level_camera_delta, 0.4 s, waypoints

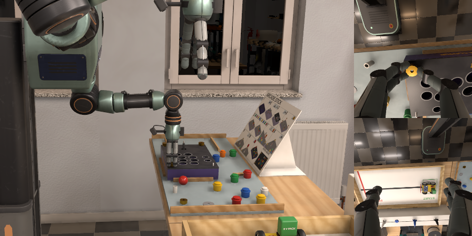R 40 115 922, 0 100 0, -12 0 99, 126, tips 0 -75 146, 12 74 147, -12 74 147. L -5 569 1682, 0 100 0, 1 0 100, 14, tips 0 16 144, 12 -14 146, -12 -15 146. Base. Camera 649, 1 23 97, 100 -2 0

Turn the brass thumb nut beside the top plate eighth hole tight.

R501500500500500500500 L502500500500610500486t500483492i500514494m500514494 B500500500
